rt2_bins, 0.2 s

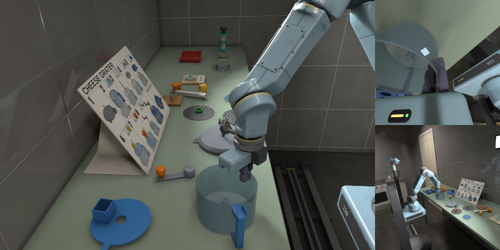R 457 -11 73, 0 0 -100, -70 -72 0, 3. Base. Camera 526 567 536, 10 -87 -49, -99 -10 -4

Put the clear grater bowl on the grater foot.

0 129 127 142 128 128 123 255 128 128 128
